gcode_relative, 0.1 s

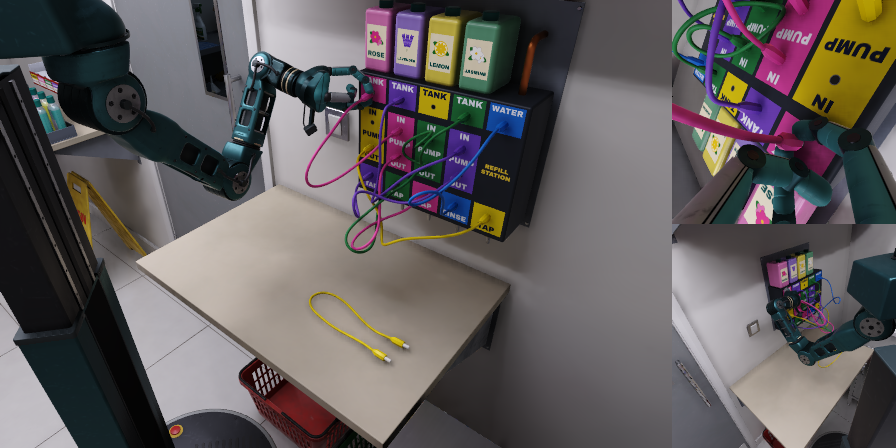R 569 192 1358, 98 -12 -18, 13 99 6, 23, tips 0 29 106, 15 9 151, -10 6 147. Base. Camera 339 -815 1713, 12 82 -56, 99 -16 -2

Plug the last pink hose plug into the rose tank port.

G91 G1 X-0.5 Y0.2 Z-0.2 A0.0 B0.0 C0.0 S7.6
